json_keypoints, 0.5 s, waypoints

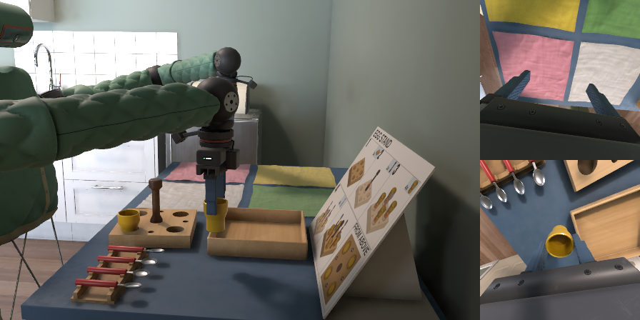R 745 -207 131, 0 1 -100, 1 100 1, 48. L 606 444 200, 0 0 -100, 0 -100 0, 110. Base. Camera 975 -1058 419, -20 95 -22, 98 21 2
{"right": {"points": [744.4, -207.9, 250.5, 744.6, -241.2, 130.3, 745.1, -173.0, 130.8]}, "left": {"points": [605.9, 444.4, 320.1, 605.7, 379.2, 200.2, 605.7, 509.2, 200.0]}, "base": [0.0, 0.0, 0.000]}

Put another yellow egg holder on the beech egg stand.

{"right": {"points": [634.2, -127.2, 244.2, 634.0, -157.9, 124.0, 634.4, -94.3, 124.5]}, "left": {"points": [606.0, 444.2, 320.0, 605.8, 379.2, 200.0, 605.7, 509.2, 200.0]}, "base": [0.0, 0.2, 0.000]}
